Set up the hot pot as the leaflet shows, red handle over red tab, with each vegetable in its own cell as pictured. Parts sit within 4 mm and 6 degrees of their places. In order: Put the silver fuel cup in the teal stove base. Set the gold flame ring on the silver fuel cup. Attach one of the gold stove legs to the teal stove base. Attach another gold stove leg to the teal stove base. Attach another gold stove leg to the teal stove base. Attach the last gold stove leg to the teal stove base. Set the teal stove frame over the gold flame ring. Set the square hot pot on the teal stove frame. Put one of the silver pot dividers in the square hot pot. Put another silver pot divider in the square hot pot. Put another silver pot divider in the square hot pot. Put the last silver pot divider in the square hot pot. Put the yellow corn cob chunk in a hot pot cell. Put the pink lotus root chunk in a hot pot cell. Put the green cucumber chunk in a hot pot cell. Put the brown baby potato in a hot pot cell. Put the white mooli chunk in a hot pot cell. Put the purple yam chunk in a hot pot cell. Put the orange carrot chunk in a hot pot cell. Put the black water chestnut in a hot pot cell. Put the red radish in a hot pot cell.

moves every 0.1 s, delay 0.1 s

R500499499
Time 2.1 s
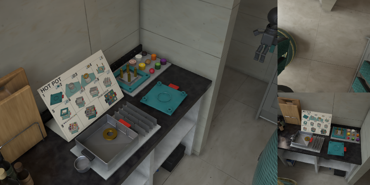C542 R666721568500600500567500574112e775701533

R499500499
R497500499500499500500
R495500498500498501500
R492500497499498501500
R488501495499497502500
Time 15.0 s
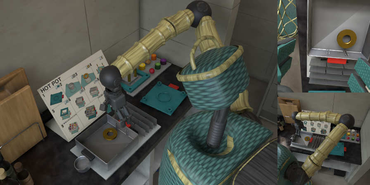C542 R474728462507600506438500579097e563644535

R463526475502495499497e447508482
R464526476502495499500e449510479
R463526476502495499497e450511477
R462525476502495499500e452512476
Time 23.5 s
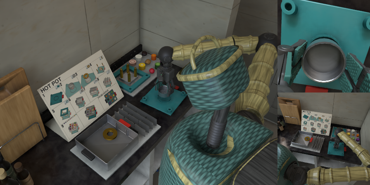C542 R534764549500600500424500565067e653688543

R500514502500500501500e501509501
R499510500
R499509499
R500506499
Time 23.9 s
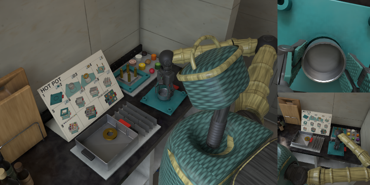C542 R534770550499600500424499565067e653691543

R500503500
R500501500
R500501500500500500500
hold
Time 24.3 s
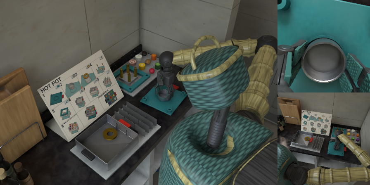C542 R534772550499600500424499565067e653692543

hold
R500501499500500499512
hold
hold
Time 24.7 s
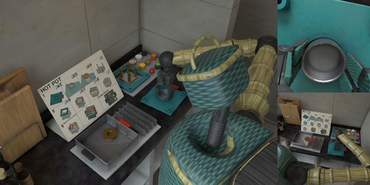C542 R534772550499600499424499565068e653692543

R500499500501500500500
hold
hold
hold
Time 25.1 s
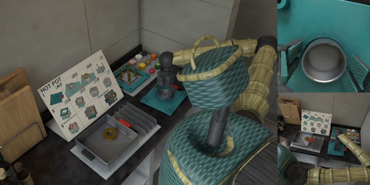C542 R535772550499600500424499565080e653692543

R499491499
R498480498
R493470493
R486466486
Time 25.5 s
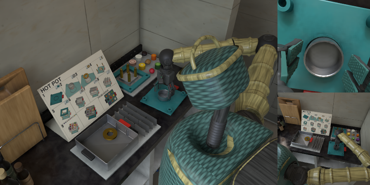C542 R534766549499600500424499565080e653690543

R477472476e479485507
R470481469500500500503e470485510
R466490466e463483511
R465495464e458484511
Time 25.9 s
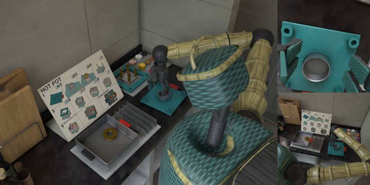C542 R523755538499600500424499565083e645683545

R465498464e456486510
R465500464e455487509
R465500464499500500500e453487507
R464500464e450486505
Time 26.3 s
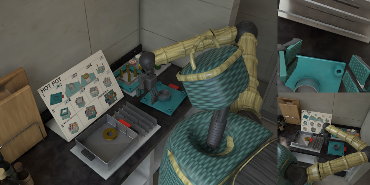C542 R507755522499600500424499565083e625676550

R464500464e449487503
R464500464e451490502
R465500465500500500500e450492500
R465500465500500500503e450492498
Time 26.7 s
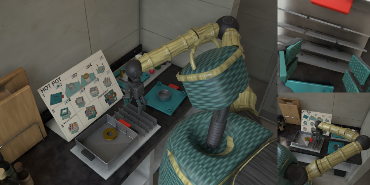C542 R489755505500600500424500565083e597669551

R464500464e449492495
R465499465e451492493
R466500466e451494491
R468500468e455495490
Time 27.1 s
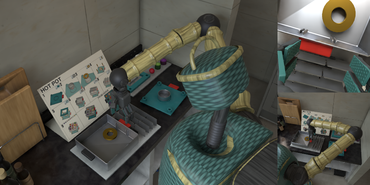C542 R475755491500600500424500565086e579667549

R473500473e464497491
R479499479e472498492
R486500485e480499494
R490500490e487500496
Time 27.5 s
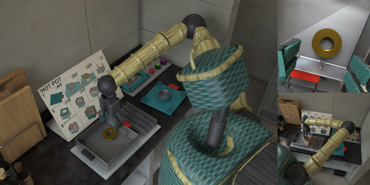C542 R464755480500600500424500565086e562665545

R495500495
hold
hold
hold
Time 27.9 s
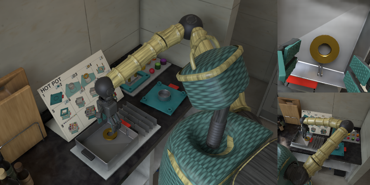C542 R463755478499600500424500565086e558665544

hold
R499508501
R499517502501500499500
R499522502e492510501
R499522500e494513503
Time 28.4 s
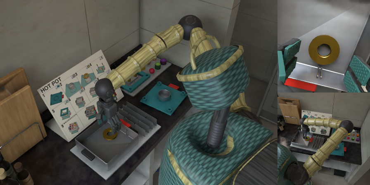C542 R462758478500600500424500565086e557666544

R501522500e496512503
R501522500e495511502
R500518499e495510501
R499513499
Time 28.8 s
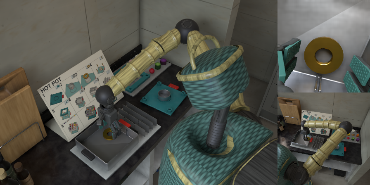C542 R462768479500600500424500565086e554671545

R500507500
hold
hold
R500499500500500500460
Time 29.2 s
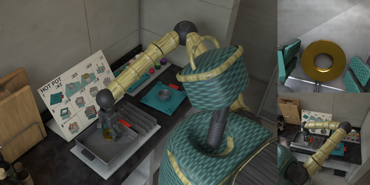C542 R462772478500600500424500565086e553673545

R500500500500500500460
R500500500500500500460
R500500500500500500460
R500500500500500500490
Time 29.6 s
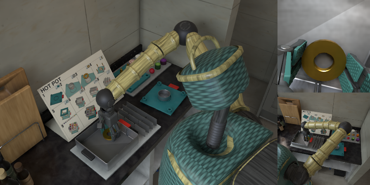C542 R462772478500600500424500565069e554673545

R500500500500500500490
R500500499500500500490
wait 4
R500491500
R500479500e506490499
R501466501e510484498
R504459503e515480498
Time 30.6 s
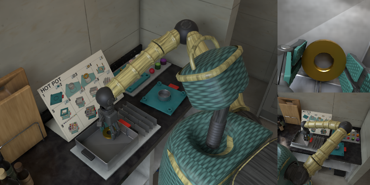C542 R462768479500600500424500565069e555671545

R513460513e528482502
R523467523e541488507
R531478531e549495510
R534488534e551501510
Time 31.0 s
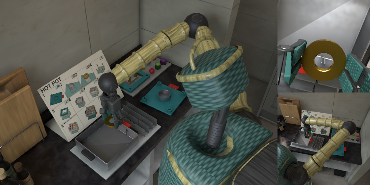C542 R468751484500600500424499565069e567663546

R536495535e552505509
R536498535e551507507
R537499537e552509505
R537500536e552510503
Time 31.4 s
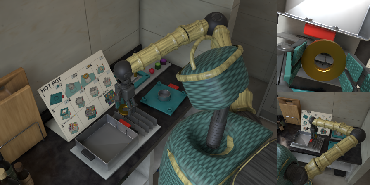C542 R484748500500600500424500565069e591665550

R536500535e551511501
R536500536e550512499
R536500536e549513497
R536500535e548514495
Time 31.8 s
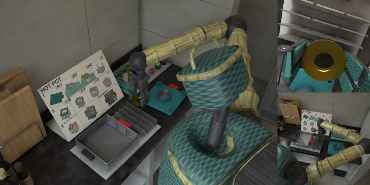C542 R500748516500600500424500565069e614670550

R536500535e546515493
R535501536e544514491
R535503536e542515490
R535507535501500500500e540517489
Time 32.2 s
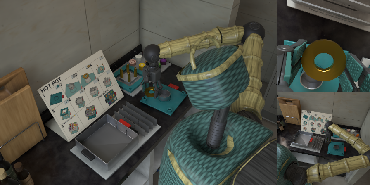C542 R519748534500600500424500565069e640679546

R532513533e536518490
R528519529e528519492
R520523521e518517495
R512524513
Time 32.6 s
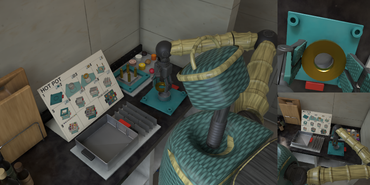C542 R532755547500600501424499565069e653687542

R506519506
R502513501
R500506500
hold
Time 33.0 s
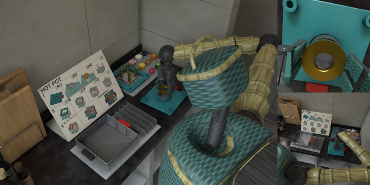C542 R535763550500600501424499565069e654689542

R499499499
hold
hold
hold
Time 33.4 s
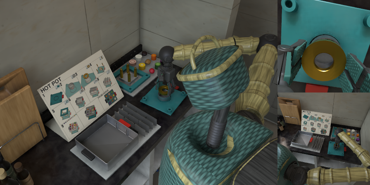C542 R535763550500600501424499565069e654689542

R499504500
R498508500500499499500
R498509500
R500508500500500500500
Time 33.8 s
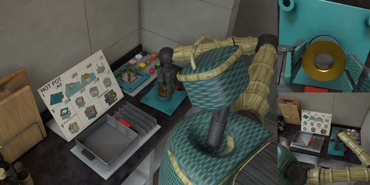C542 R534765550501600501424500564069e653689543

R501507500
R501506499
R500503499
hold
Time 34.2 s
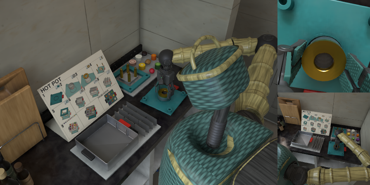C542 R535768550500600501424500565069e653690543

hold
R499501500500500500511
hold
hold
hold
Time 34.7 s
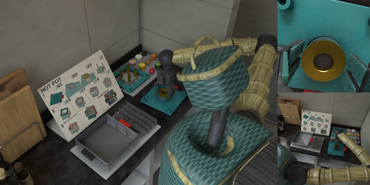C542 R534769550500600501424500565080e653690543

R500499499
hold
hold
R500490500
R498479500500500500497
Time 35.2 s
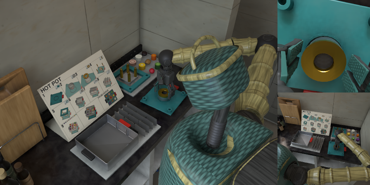C542 R535768550500600501424500565080e653690543

R490469505
R480464511500500500488e482485505
R470469518500499499500e471485510
R462477523500499500491e461483512
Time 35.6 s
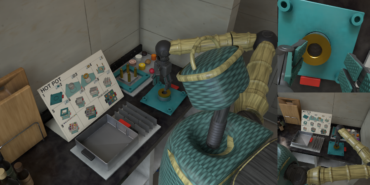C542 R528755554500600501424499564066e649685544

R458486525e457484512
R456492526500499500492e455489512
R455496528e453494512
R455499528500499501491
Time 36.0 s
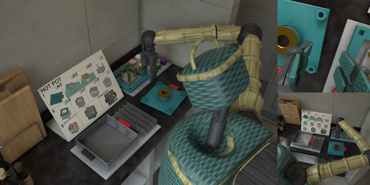C542 R510749565501600500423501563050e631679549

R457500526
R458499525501499501495e457498506
R464500521e464500504
R472501517e470501503
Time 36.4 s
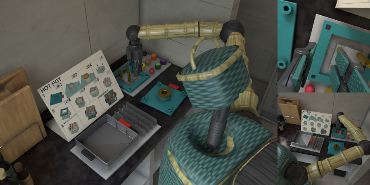C542 R491749577500600499422501562036e611677553

R481500512
R487500508
hold
R499500501501500500497
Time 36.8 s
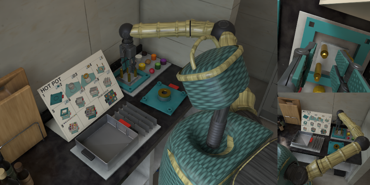C542 R484749581500600500422500562036e600677554

hold
R500499500
hold
hold
hold
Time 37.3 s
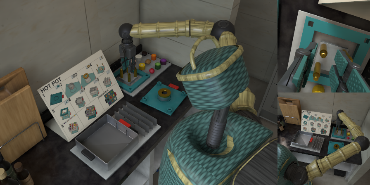C542 R484749582500600500422500562033e600677553

R501508501
R502516503
R502520503
R501521501e501510502
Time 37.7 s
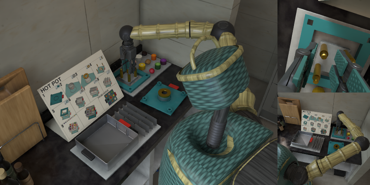C542 R484753583500600501422500562033e600678554

R500521499e500513503
R500520500
R500516500
R500512499
